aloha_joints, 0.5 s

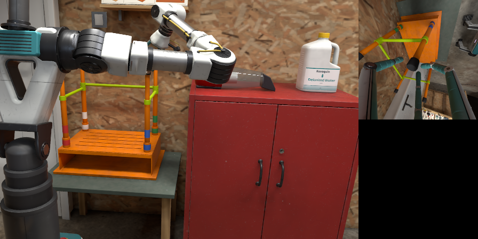R joints 64 78 -24 128 106 -83 -96, 549 -275 982, 33 46 -82, -82 57 -1, 44, tips 0 -55 200, 13 8 199, -13 8 199. Torso joints 206. Base. Camera -821 -520 1154, 96 6 -28, 7 -100 3
[1.115, 1.364, -0.426, 2.235, 1.846, -1.442, -1.680, 0.25, 0.000, -0.055, 0.200, 0.013, 0.008, 0.199, -0.013, 0.008, 0.199, 0.206, 0.000, 0.000, 0.000]

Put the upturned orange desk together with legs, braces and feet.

[1.126, 1.363, -0.420, 2.228, 1.857, -1.456, -1.681, 0.40, 0.000, -0.050, 0.199, 0.044, 0.026, 0.199, -0.044, 0.025, 0.199, 0.205, 0.000, 0.000, 0.000]
